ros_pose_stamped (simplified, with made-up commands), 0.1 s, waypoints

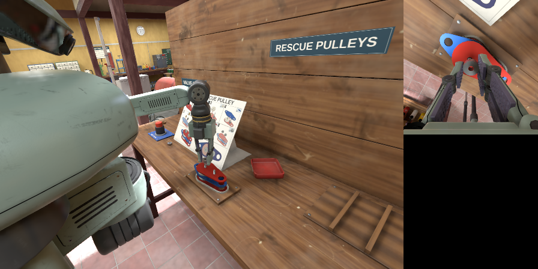R 573 31 102, 0 0 -100, 30 -95 0, 24. Base. Camera 124 -324 467, 71 57 -42, 59 -80 -8
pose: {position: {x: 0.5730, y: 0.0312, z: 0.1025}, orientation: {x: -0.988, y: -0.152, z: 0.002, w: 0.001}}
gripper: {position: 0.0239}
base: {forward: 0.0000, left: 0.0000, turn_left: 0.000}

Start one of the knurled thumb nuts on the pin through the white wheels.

pose: {position: {x: 0.5737, y: 0.0342, z: 0.1010}, orientation: {x: -0.987, y: -0.158, z: 0.000, w: 0.003}}
gripper: {position: 0.0157}
base: {forward: -0.0002, left: -0.0001, turn_left: 0.000}
